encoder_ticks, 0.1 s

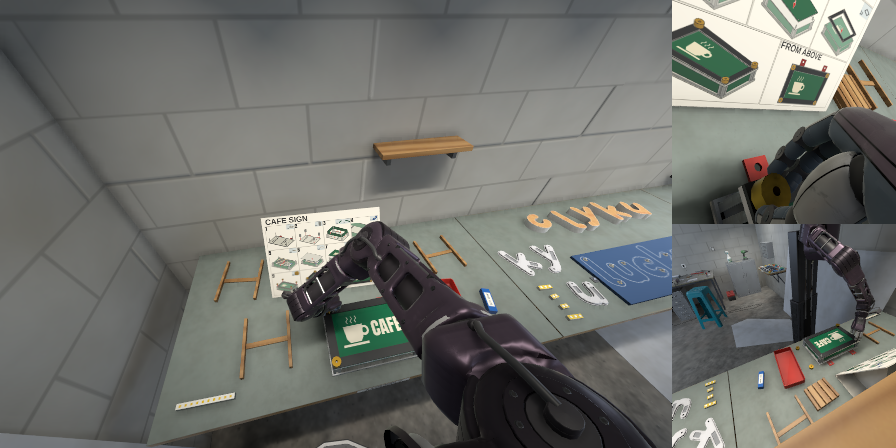R joints 72 20 -133 78 53 -71 154, 473 -190 897, 0 0 -100, 37 -93 0, 18, tips 12 25 104, 20 57 105, 4 54 105, -8 33 50, -17 33 45. Torso joints 880. Base. Head -28 42. Camera 124 -40 1608, 66 -35 -67, -47 -89 0
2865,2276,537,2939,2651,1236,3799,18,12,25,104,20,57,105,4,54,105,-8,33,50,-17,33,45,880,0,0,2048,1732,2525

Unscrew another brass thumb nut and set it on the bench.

2832,2392,592,3055,2369,1301,3599,3,14,40,100,19,51,104,4,47,102,-8,33,49,-17,33,44,879,0,0,2048,1733,2526
